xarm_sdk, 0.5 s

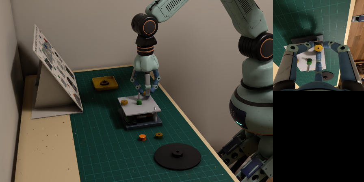R 464 91 78, -1 0 -100, -78 62 0, 30, tips 0 -23 146, 19 11 146, -20 12 147. Base. Camera 779 1306 621, -20 -90 -40, -97 23 -3
arm.set_servo_cartesian([464.2, 90.6, 77.8, 179.7, -0.6, -128.6])
arm.set_gripper_position(178)
arm.move_thumb(0.0, -22.9, 146.2)
arm.move_index(19.4, 11.2, 146.1)
arm.move_middle(-20.1, 11.8, 146.6)
base.move(0.0, 0.0, 0.0)

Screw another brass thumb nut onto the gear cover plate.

arm.set_servo_cartesian([464.3, 90.7, 76.8, 179.7, 0.1, -92.1])
arm.set_gripper_position(47)
arm.move_thumb(0.0, -17.4, 145.5)
arm.move_index(14.3, 8.0, 144.9)
arm.move_middle(-12.3, 6.7, 144.9)
